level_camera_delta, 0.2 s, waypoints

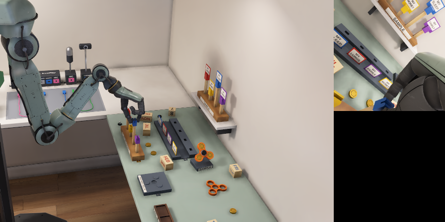R -80 1007 1653, 14 96 -24, 98 -10 19, 4, tips 18 39 149, 21 71 151, 8 53 89, -13 48 80. Base. Camera 1945, 3 50 87, 100 -6 0

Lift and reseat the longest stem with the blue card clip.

R499513500500500500496t503512497i502488497m500500495r500501496 B500500500
